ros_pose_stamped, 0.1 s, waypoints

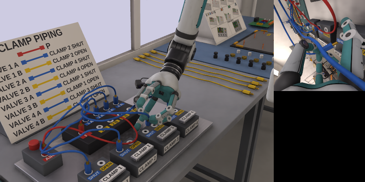R 429 281 115, -15 84 -52, -89 -34 -30, 2, tips 0 -8 133, 89 -29 145, 5 8 132, -6 7 133, -89 -28 145. Base. Camera -1 843 558, 57 -69 -45, -77 -64 -1
pose: {position: {x: 0.4289, y: 0.2811, z: 0.1148}, orientation: {x: -0.757, y: 0.434, z: 0.314, w: 0.375}}
gripper: {position: 0.0018}
thumb: {thumb_x: 0.0000, thumb_y: -0.0080, thumb_z: 0.1328}
index: {index_x: 0.0885, index_y: -0.0287, index_z: 0.1454}
middle: {middle_x: 0.0050, middle_y: 0.0078, middle_z: 0.1323}
ring: {ring_x: -0.0061, ring_y: 0.0072, ring_z: 0.1328}
little: {little_x: -0.0886, little_y: -0.0284, little_z: 0.1451}
base: {forward: 0.0000, left: 0.0000, turn_left: 0.000}

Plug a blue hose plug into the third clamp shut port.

pose: {position: {x: 0.4303, y: 0.2811, z: 0.1094}, orientation: {x: -0.757, y: 0.436, z: 0.311, w: 0.375}}
gripper: {position: 0.0000}
thumb: {thumb_x: 0.0000, thumb_y: -0.0026, thumb_z: 0.1286}
index: {index_x: 0.0884, index_y: -0.0284, index_z: 0.1456}
middle: {middle_x: 0.0030, middle_y: 0.0036, middle_z: 0.1292}
ring: {ring_x: -0.0020, ring_y: 0.0030, ring_z: 0.1287}
little: {little_x: -0.0887, little_y: -0.0284, little_z: 0.1450}
base: {forward: -0.0003, left: 0.0007, turn_left: 0.000}
